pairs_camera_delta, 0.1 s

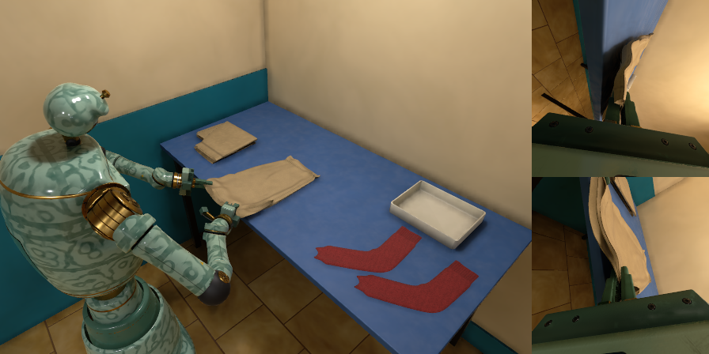R -120 121 1397, 26 -34 90, 23 -89 -40, 5. L -243 33 1519, 96 13 23, 22 -89 -40, 5. Base. Camera 1778, -4 -80 -61

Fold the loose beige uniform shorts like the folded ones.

R: position x=+2 y=-8 z=-5 rotation rx=-6.1 ry=-3.8 rz=+5.4 grip=-2 | L: position x=+1 y=-8 z=-4 rotation rx=-5.7 ry=-4.2 rz=+5.9 grip=-2 | base forward=+0 left=+0 turn_left=+0.0
